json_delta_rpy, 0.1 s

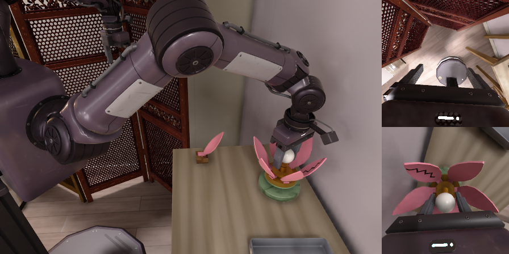R 450 -542 107, 3 7 -100, -94 35 0, 50. L 479 146 237, 0 0 -100, 0 -100 0, 110. Base. Camera -110 -655 577, 65 51 -57, 60 -80 -3

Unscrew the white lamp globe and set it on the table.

{"right": {"position": {"x": 0.5, "y": 0.5, "z": -0.4}, "rotation": {"roll": 0.0, "pitch": 0.0, "yaw": -12.4}}}
